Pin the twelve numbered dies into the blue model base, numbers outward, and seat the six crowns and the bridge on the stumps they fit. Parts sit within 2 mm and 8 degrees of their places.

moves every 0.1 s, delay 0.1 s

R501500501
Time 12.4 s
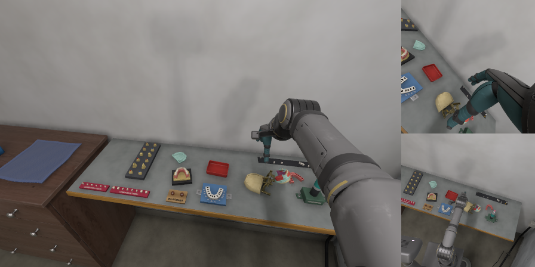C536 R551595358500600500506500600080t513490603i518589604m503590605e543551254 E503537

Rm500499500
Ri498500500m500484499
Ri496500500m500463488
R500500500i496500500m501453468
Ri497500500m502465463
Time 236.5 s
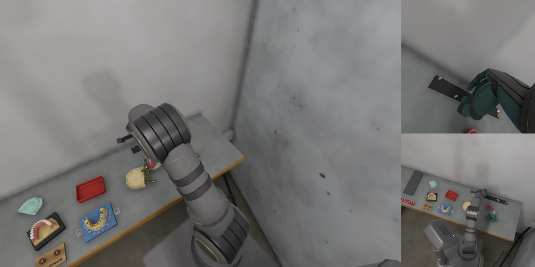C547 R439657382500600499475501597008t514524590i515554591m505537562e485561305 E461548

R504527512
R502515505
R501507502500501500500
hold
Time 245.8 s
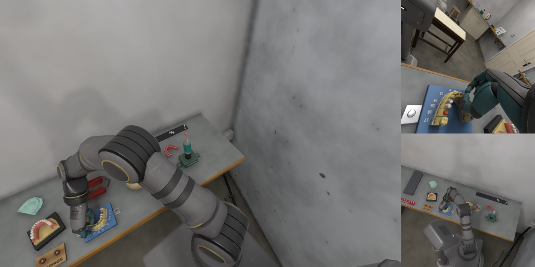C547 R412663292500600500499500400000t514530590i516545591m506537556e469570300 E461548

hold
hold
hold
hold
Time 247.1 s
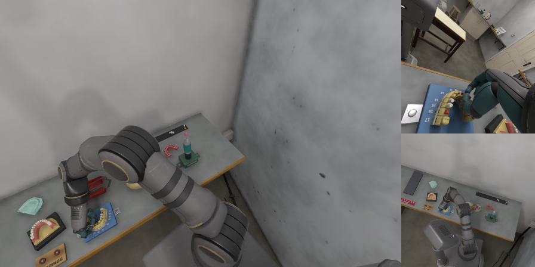C547 R412663292500600500499500400000t515530591i516544591m506537556e469570300 E461548

Rt500502499i500499499
Rt500501500i500500499
Rt500499500i500501500
Rt500498500i500502500
Rt500497500i500503500
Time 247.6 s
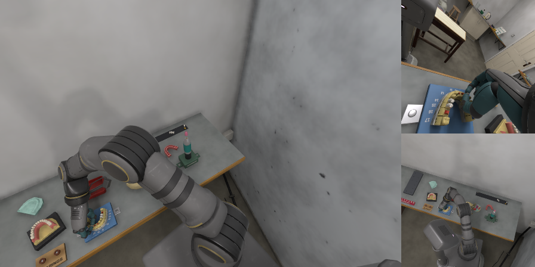C547 R412663292500600500499500400000t515530591i516545591m506537556e469570300 E461548

Rt500496500i499503500
Rt500495500i499507500m500500502
Rt500497500m500500504
Ri499505500m500500505
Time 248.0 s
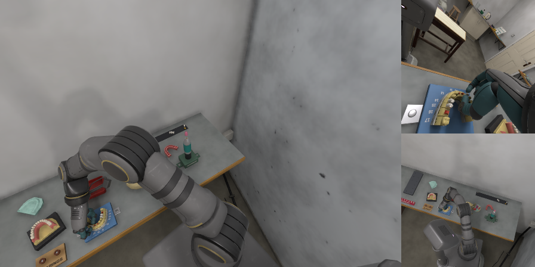C547 R412664292500600500499500400004t515526591i515550591m506537556e469570300 E461548

hold
Rm500500502
hold
Rm500500501
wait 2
R500496501
R501493501500501500500
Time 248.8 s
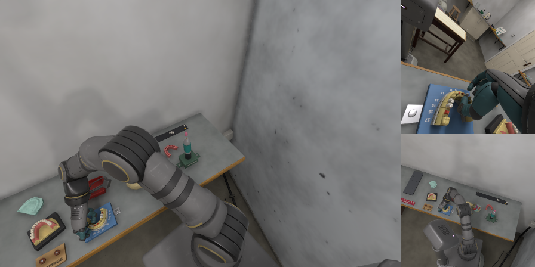C547 R412664292500600500499500400008t515524591i515555591m506537562e469570300 E461548

R502485503500504500500
R505478505500508500500
R510470511500516500500
R516465518500526500500
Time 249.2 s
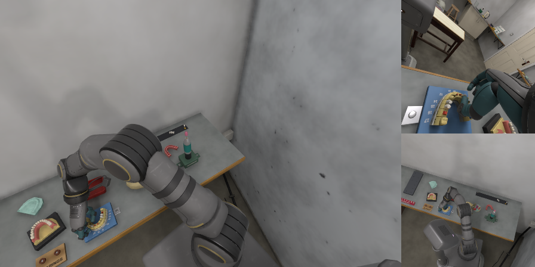C547 R412660293500600501496501400008t515524591i515555591m506537562e471568300 E461548

R522462526500537500500
R527461531500545500500
R530461536500550500500
R532463538500552500500
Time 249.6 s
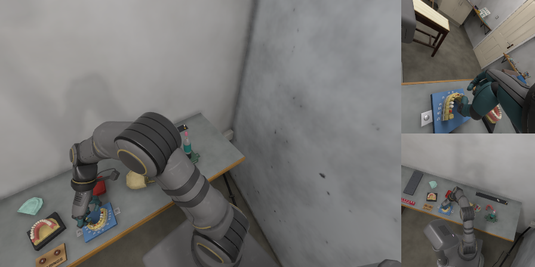C547 R419648300500600501458501409008t515524591i515555591m506537562e487556296 E461548

R532465540499553500500
R532467542499553500500
R532469544500554500500
R532472546500554500500
